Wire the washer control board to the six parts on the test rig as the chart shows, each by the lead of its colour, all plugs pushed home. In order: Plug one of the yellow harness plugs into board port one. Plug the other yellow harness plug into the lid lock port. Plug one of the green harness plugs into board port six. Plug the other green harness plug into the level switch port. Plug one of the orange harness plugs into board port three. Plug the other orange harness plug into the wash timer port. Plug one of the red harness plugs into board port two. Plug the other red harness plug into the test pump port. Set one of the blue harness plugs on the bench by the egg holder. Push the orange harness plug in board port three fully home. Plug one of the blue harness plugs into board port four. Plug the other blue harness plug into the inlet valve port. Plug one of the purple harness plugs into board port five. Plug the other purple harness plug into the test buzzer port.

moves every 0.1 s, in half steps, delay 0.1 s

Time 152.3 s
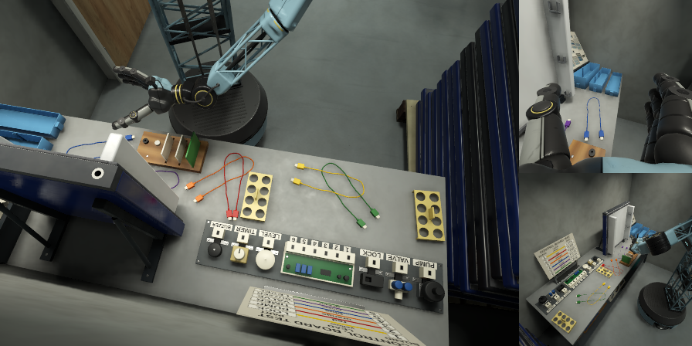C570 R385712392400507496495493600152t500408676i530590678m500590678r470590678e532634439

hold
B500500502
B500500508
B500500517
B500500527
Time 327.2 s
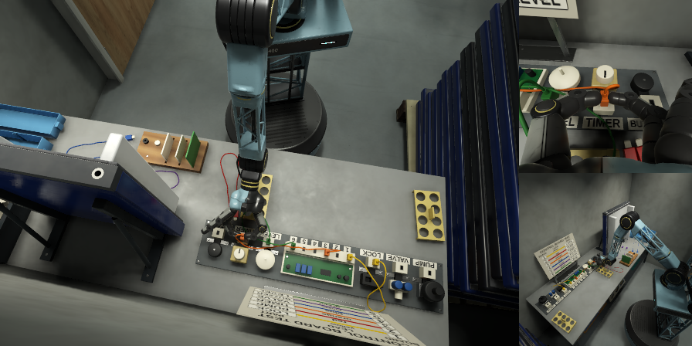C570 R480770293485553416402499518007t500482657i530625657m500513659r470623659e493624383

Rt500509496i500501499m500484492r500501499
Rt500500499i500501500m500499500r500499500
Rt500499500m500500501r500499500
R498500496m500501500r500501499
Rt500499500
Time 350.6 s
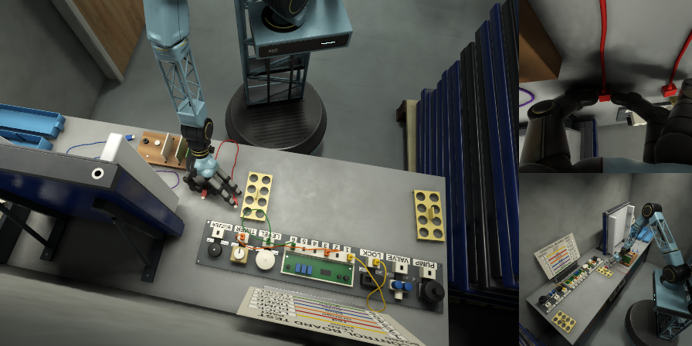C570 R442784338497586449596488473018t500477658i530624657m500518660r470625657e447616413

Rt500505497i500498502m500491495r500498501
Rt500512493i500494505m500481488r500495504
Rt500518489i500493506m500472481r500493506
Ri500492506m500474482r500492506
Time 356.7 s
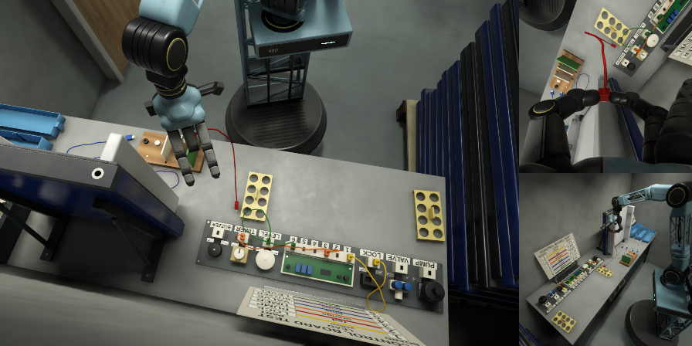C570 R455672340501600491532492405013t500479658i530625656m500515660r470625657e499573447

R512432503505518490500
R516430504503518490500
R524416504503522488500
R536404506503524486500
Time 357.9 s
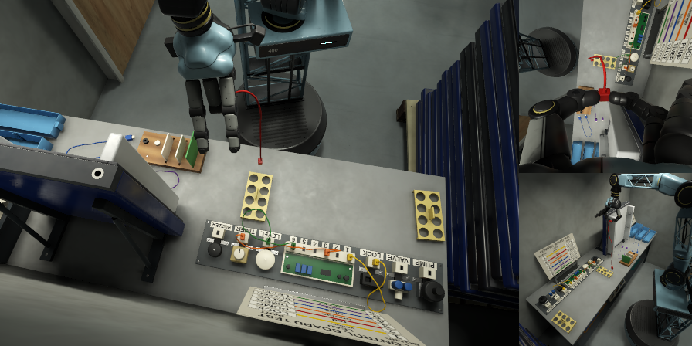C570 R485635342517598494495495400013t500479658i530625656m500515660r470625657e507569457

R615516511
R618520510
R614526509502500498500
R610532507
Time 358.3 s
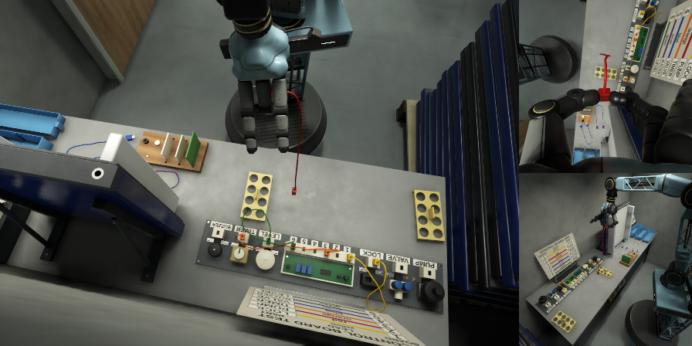C570 R508638344517598494495495400013t500479658i530625656m500515660r470625657e512568462

R602542502
R599550498
R590558489500498498500
R582564480
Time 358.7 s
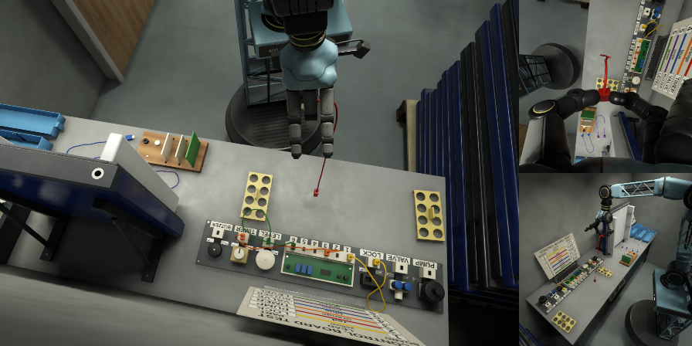C570 R529646344517598495495496400013t500479658i530625656m500515660r470625657e515568462

R571568471
R564568464
R553566453
R546564442500500500500
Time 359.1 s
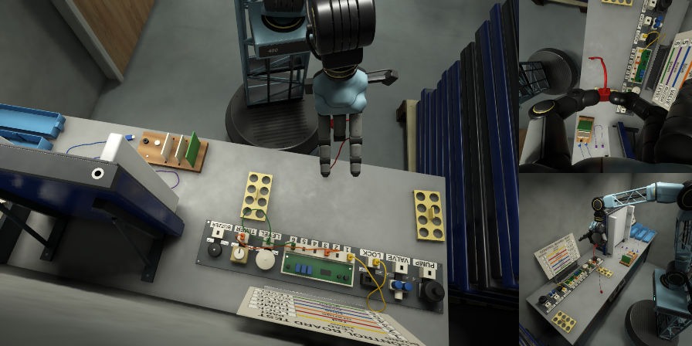C570 R544659339518598496496496400013t500479658i530625656m500515660r470625657e517570454

R537560431
R532560425e500534414
R524558416498502498500
R519560411498502496500
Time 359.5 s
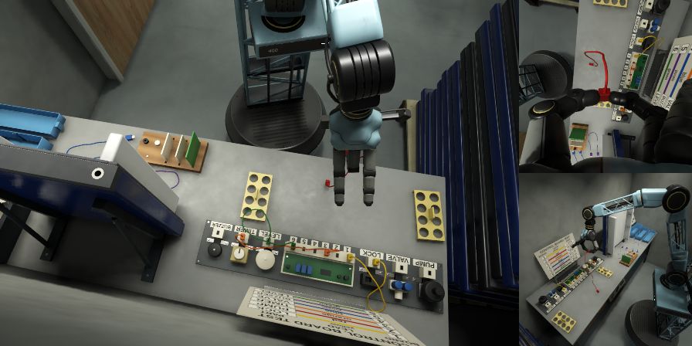C570 R552672326517598497496497400013t500479658i530625657m500515660r470625657e518575437

R517566407499502492500
R513572407499504488500
R507578408498506480500
R506582414497508472500
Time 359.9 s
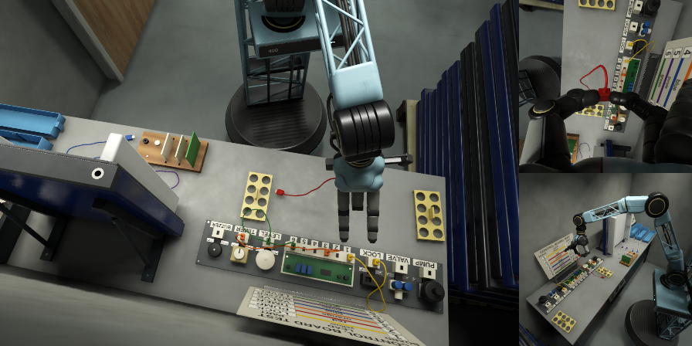C570 R556685308521598497494498400013t500479658i530625657m500515660r470625657e518586418

R506586422496508463500
R505588430494508455500
R504592442493508447500
R503588454493510447500
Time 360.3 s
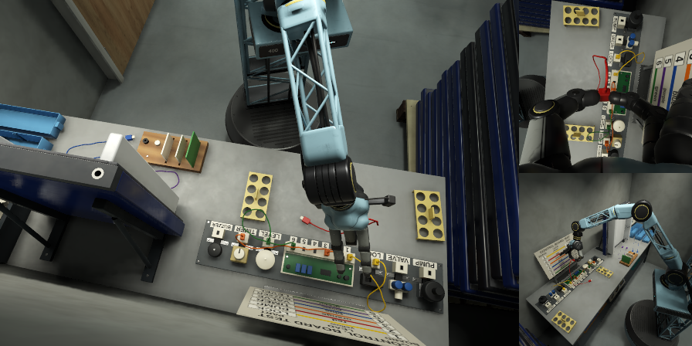C570 R559702292542591495490499401013t500479658i530625657m500515660r470625657e510599401

R501558474496508463500
hold
R500496500497502494500
hold
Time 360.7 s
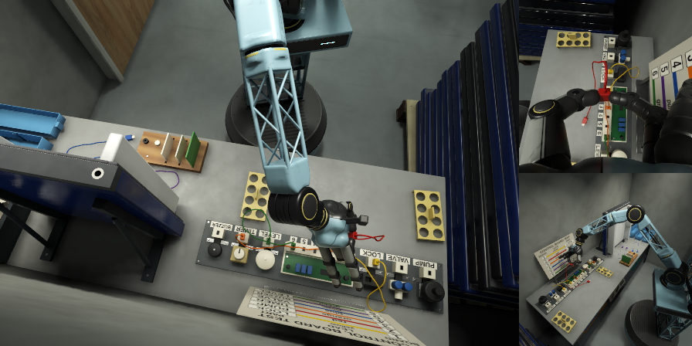C570 R560714286563577491485500401013t500479658i530625657m500515660r470625657e497609393

hold
R500500500
hold
hold
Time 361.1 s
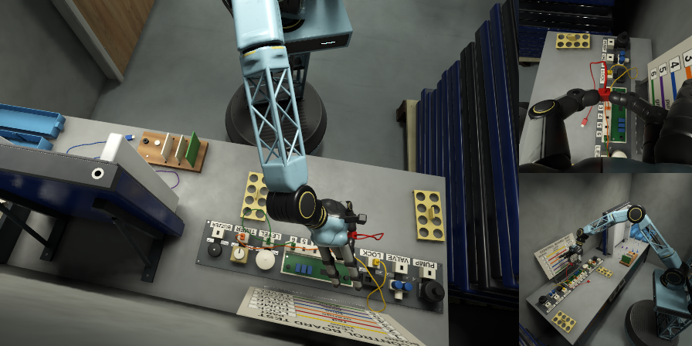C570 R560714286563577489485499401013t500479658i530625657m500515660r470625657e496609393

R503540490498502482500
R508582483495506465500e438574456
R502614476496508459500e425602444
R506608480494506463500e425608448
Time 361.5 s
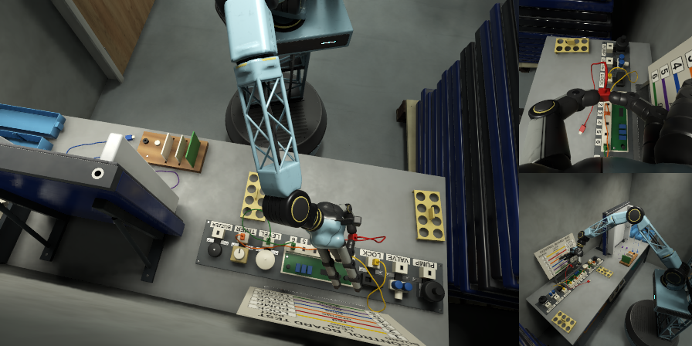C570 R561721284571569488483499401013t500479658i530625657m500515660r470625657e490615389

R507604487493506469500
R503606488496506476500
R503600490498504484500
R503590494
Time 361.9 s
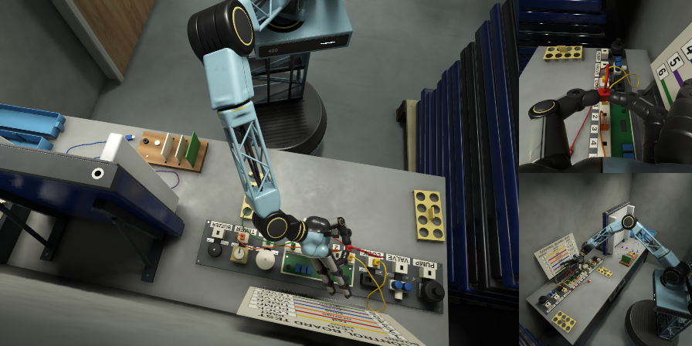C570 R562742280583553483480500402013t500479658i530625657m500515660r470625657e477637380

R499576494
R498564498
R500546498
R500532500
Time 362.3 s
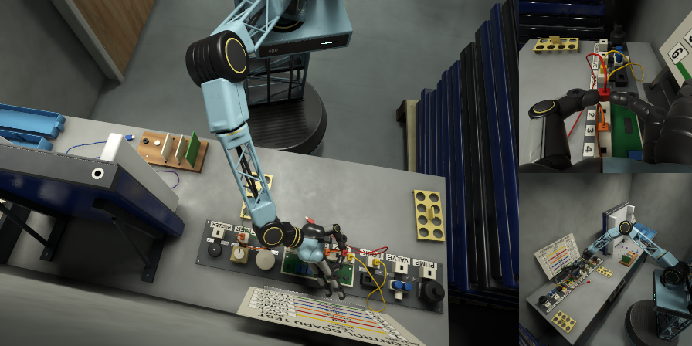C570 R562758279585550482480500402013t500479658i530625657m500515660r470625657e474651375

R500520500500500500500
R500512500
R500506500
hold
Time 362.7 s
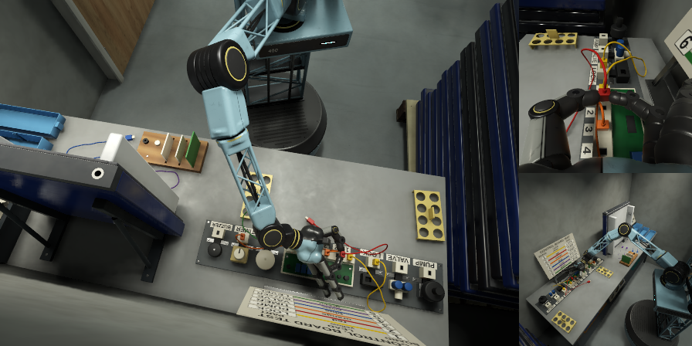C570 R562763279585550482480500402013t500479658i530625657m500515660r470625657e474654374

hold
hold
R494502495500502500500
R489508491500506498500
R489514493
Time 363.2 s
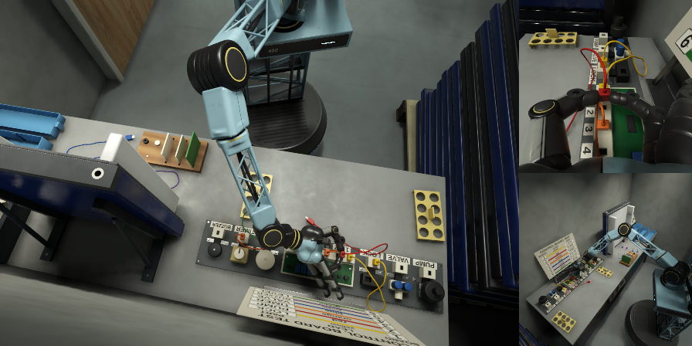C570 R562763279585550482479500402013t500479658i530625657m500515660r470625657e473655374

R492516501500504498500
R494510516
R493504529
R494500536
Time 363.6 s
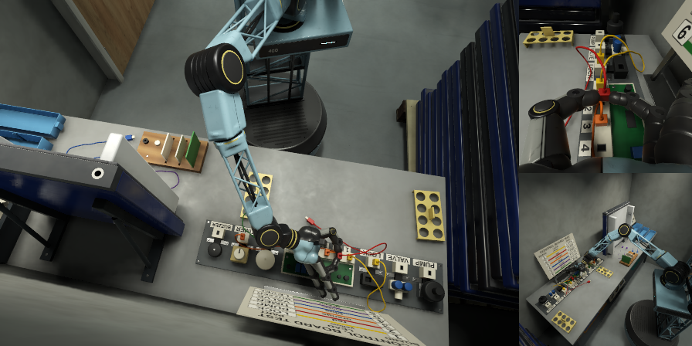C570 R560766279585549480476500403013t500479658i530625657m500515660r470625657e471657374

R497496530
R503492510
R505486488
R508486477
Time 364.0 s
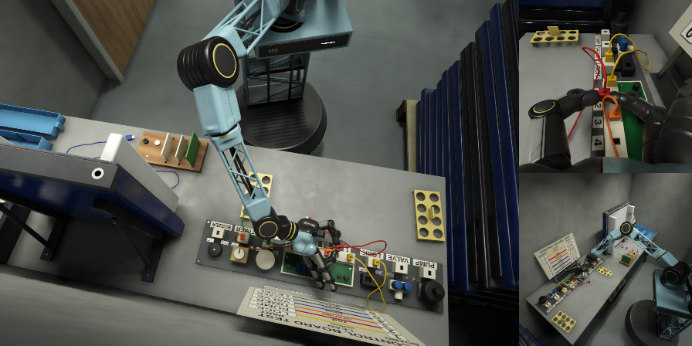C570 R560766284585549479476500403013t500479658i530625657m500515660r470625657e467654376

R508488477
R505494486
hold
hold
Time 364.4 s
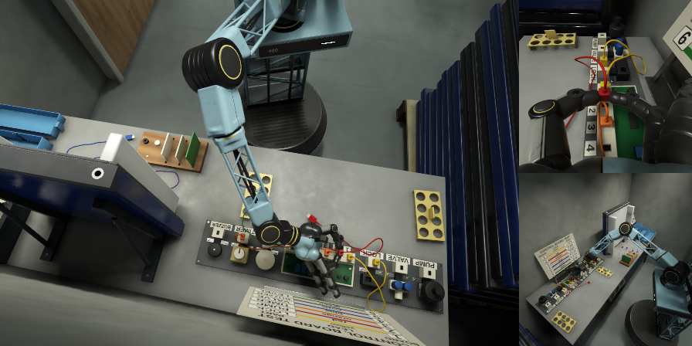C570 R561763280585549480477500403013t500479658i530625657m500515660r470625657e471654375

hold
hold
hold
R504504496500498500500
R507508491
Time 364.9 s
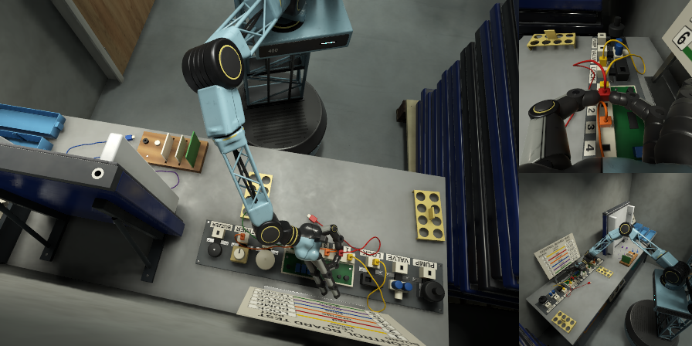C570 R561763280585549480477500403013t500479658i530625657m500515660r470625657e471654375

R509516491500498500500
R505516494
R495514506
R485508513
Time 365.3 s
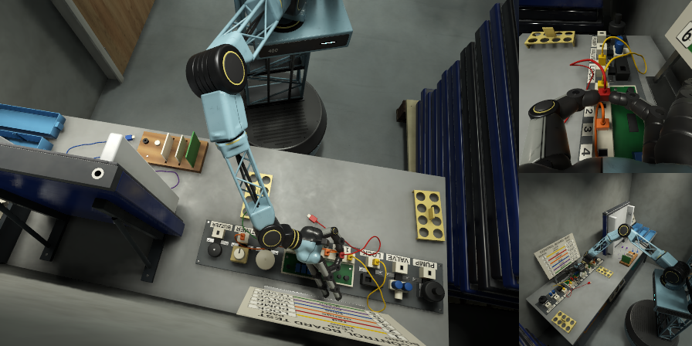C570 R562766278585549481478500402013t500479658i530625657m500515660r470625657e472657373

R478502518
R480498518
R491490507
R506484497
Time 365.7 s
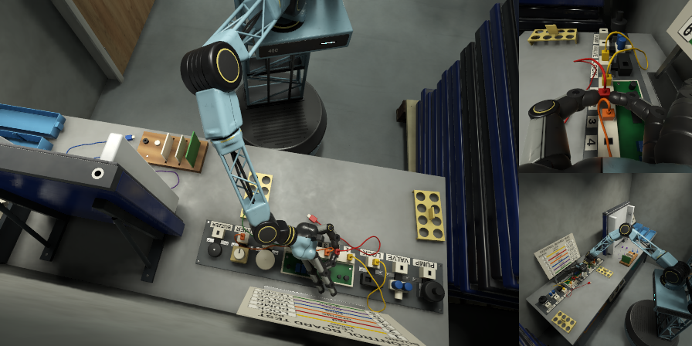C570 R559767282585549480478500403013t500479658i530625657m500515660r470625657e469657375

R517484488
R517490490
R509494493
hold
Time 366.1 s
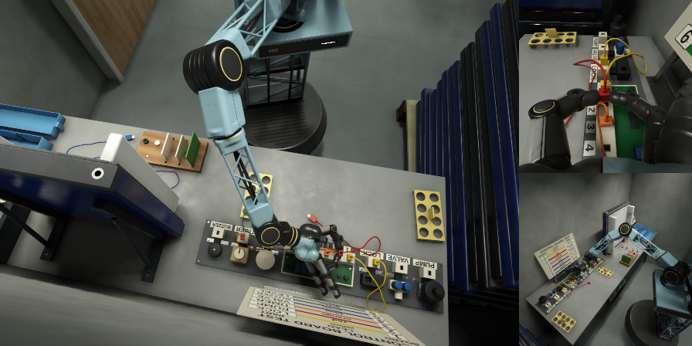C570 R561764280585549481478500403013t500479658i530625657m500515660r470625657e471655374

hold
hold
R503502494498502500500
R507504491
R503508494498502500500
